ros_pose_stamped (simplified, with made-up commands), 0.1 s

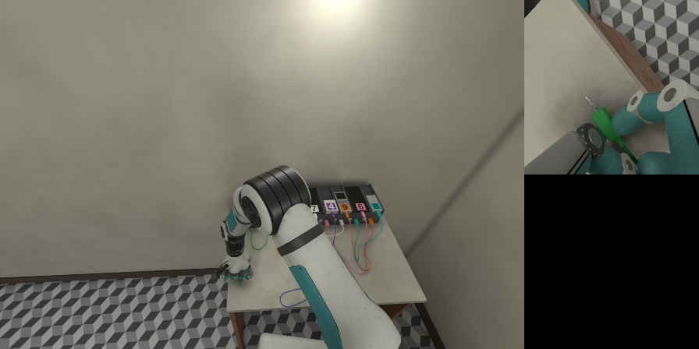R 403 335 7, -23 -2 -97, 97 10 -23, 39, tips 0 28 100, 12 -2 131, 16 22 108, -16 22 108, -13 -2 132. Base. Camera 25 199 921, 72 8 -69, 11 -99 0
pose: {position: {x: 0.4028, y: 0.3353, z: 0.0072}, orientation: {x: -0.667, y: -0.736, z: 0.086, w: 0.077}}
gripper: {position: 0.0389}
thumb: {thumb_x: 0.0000, thumb_y: 0.0283, thumb_z: 0.0996}
index: {index_x: 0.0122, index_y: -0.0021, index_z: 0.1315}
middle: {middle_x: 0.0160, middle_y: 0.0220, middle_z: 0.1078}
ring: {ring_x: -0.0156, ring_y: 0.0219, ring_z: 0.1078}
little: {little_x: -0.0131, little_y: -0.0021, little_z: 0.1316}
base: {forward: 0.0000, left: 0.0000, turn_left: 0.000}

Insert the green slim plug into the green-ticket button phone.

pose: {position: {x: 0.4028, y: 0.3350, z: 0.0167}, orientation: {x: -0.667, y: -0.736, z: 0.086, w: 0.077}}
gripper: {position: 0.0385}
thumb: {thumb_x: 0.0000, thumb_y: 0.0282, thumb_z: 0.0997}
index: {index_x: 0.0061, index_y: -0.0017, index_z: 0.1274}
middle: {middle_x: 0.0159, middle_y: 0.0219, middle_z: 0.1078}
ring: {ring_x: -0.0155, ring_y: 0.0218, ring_z: 0.1078}
little: {little_x: -0.0061, little_y: -0.0021, little_z: 0.1276}
base: {forward: 0.0001, left: 0.0000, turn_left: 0.000}
